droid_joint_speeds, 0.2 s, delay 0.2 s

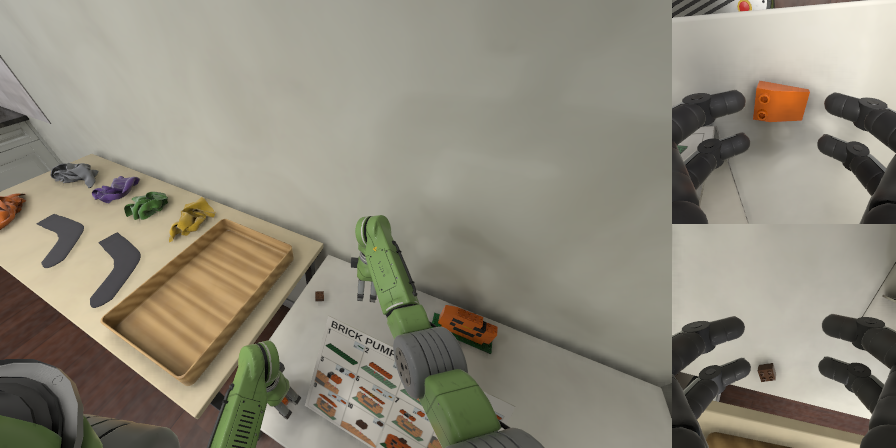R joints -19 24 34 40 138 121 -23, 594 -24 906, 1 -1 -100, -100 -1 -1, 54, tips 18 -35 135, 18 35 135, -18 35 135, -18 -35 136. L joints 0 -38 28 101 143 112 27, 294 200 778, 0 0 -100, 43 90 0, 55, tips 19 36 135, 18 -35 135, -18 -35 135, -18 35 135. Torso joints 775. Base. Camera 115 12 1626, 72 9 -69, 13 -99 0

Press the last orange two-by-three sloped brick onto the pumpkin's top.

[0.00, 0.00, 0.00, 0.00, 0.00, 0.00, 0.00, 0.57, 0.000, 0.000, 0.000, 0.000, 0.000, 0.000, 0.000, 0.000, 0.000, 0.000, 0.000, 0.000, 0.10, 0.11, -0.12, 0.04, -0.01, 0.05, 1.52, 0.56, 0.000, 0.000, 0.000, 0.000, 0.000, 0.000, 0.000, 0.000, 0.000, 0.000, 0.000, 0.000, 0.000, 0.000, 0.000, 0.00]
